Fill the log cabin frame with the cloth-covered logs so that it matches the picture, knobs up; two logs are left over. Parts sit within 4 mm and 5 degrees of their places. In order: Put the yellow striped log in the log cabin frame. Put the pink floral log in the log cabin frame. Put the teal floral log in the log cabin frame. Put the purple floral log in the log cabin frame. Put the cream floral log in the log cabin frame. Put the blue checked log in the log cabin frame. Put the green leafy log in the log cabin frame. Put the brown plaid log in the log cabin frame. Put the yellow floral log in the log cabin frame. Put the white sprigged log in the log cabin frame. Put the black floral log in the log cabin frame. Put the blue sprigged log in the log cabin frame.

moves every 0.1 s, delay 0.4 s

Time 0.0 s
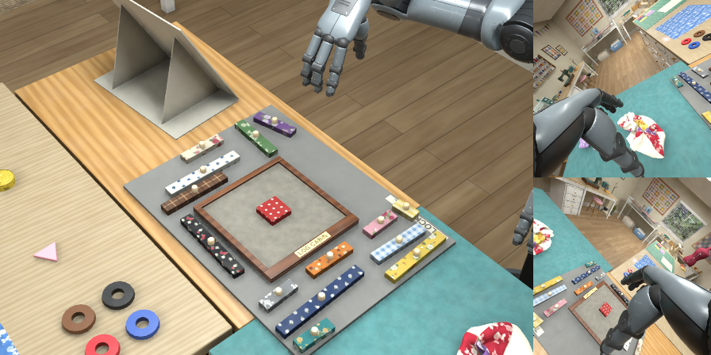C545 R531700517500600500442500418096t517487622i529606624m506607625r482607621e565713600 L600707439500600500557500582096t517513622i529394623m506393625r482393621e695675422

hold
Rm500498500
Rm500481499r501490501
Rm500456486r504458495
Ri500499500m500445464r505437468
Rm500459458r503450449
Rm500483470r501478455
Rm500496487
Rm500499494r500500492
Ri500499501m500500495
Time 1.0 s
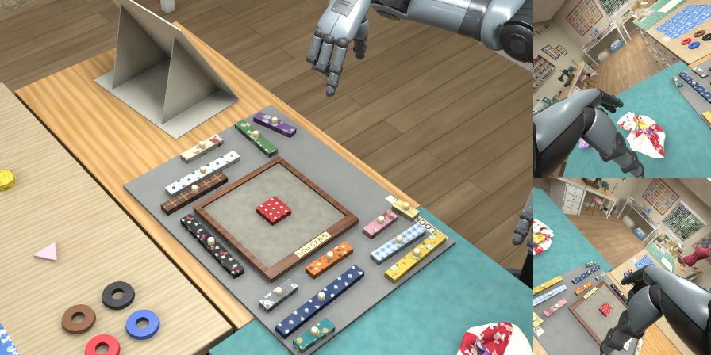C545 R531700517500600500442500418080t517487622i529605624m506561609r486562613e565713600 L600707439500600500557500582096t517513622i529394623m506393625r482393621e695674422

R502504499500497500500t500506502i499489502
R506511498500492500500t500511502i498484500
R511522495499485500500t500512501i499487498
R515533492499478500500t500511499i499490492
R520543490499471500500t500510494i499489486
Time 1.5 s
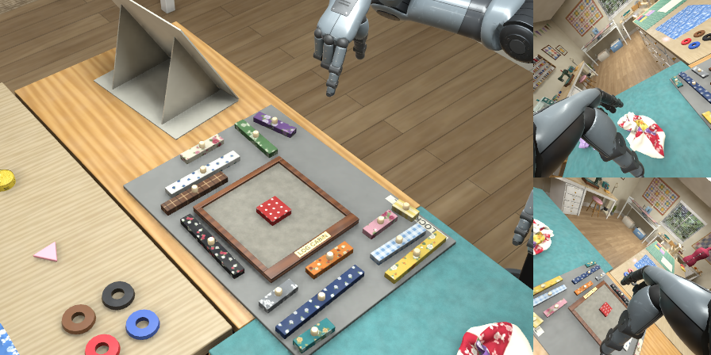C545 R531700517500600500443500418070t517487622i529604624m506544576r487540567e565713600 L600707439500600500557500582096t517513622i529394623m506393625r482393621e695675422

R524549489498466499500t500512487i499489487
R526552488498464499500t500511485i499490492
R527553488498464499500t500510490i499490498e512524500
R527554488498463499500t500510496i499495500e509517499
R527553489498463500500t500510499i499495500e506515496
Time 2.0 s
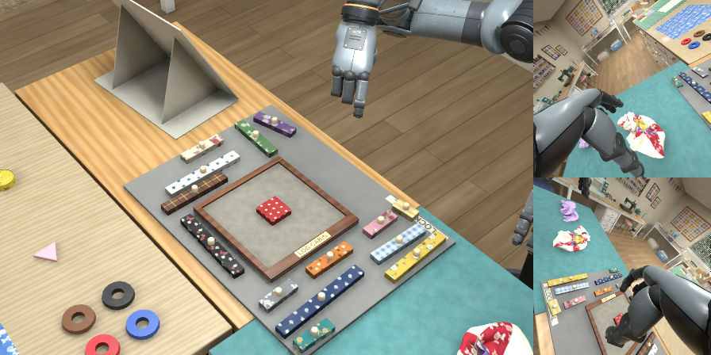C545 R540718513500600499480499402039t517506621i527579614m506544575r487540567e569724600 L600707439500600500557500582096t517513622i529394623m506393625r482393621e695675422

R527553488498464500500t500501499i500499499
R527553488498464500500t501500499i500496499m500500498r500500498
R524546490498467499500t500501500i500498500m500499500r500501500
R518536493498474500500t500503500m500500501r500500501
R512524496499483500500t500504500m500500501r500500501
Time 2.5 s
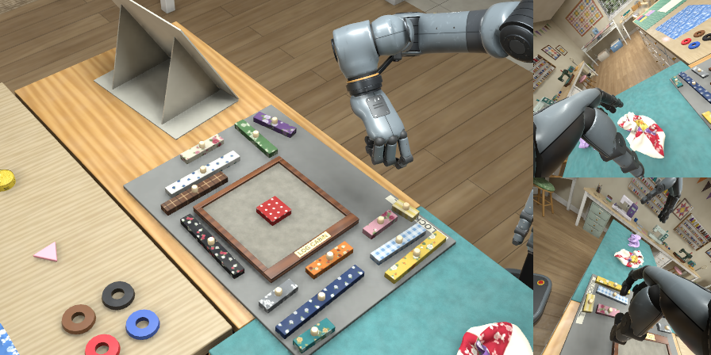C545 R555747507503600497547496412017t517523608i526568609m506544575r487540567e574737600 L600707439500600500557500582096t517513622i529394623m506393625r482393621e695674422

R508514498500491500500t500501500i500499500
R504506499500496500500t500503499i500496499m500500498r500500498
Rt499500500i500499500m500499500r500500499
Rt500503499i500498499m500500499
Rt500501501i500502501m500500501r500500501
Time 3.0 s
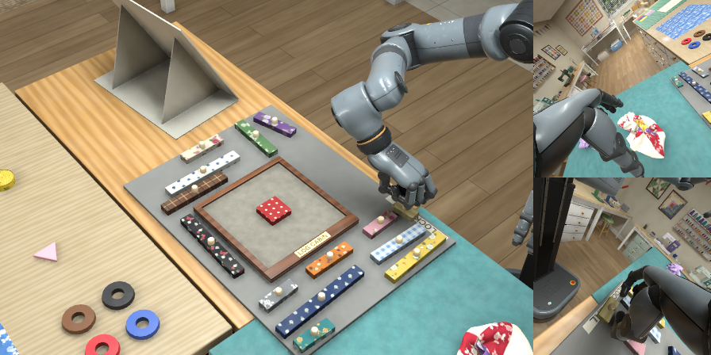C545 R565767503506600496582493443014t517524608i526566609m506544575r487540567e573741594 L600707439500600500557500582096t517513622i529394623m506393625r482393621e695674422

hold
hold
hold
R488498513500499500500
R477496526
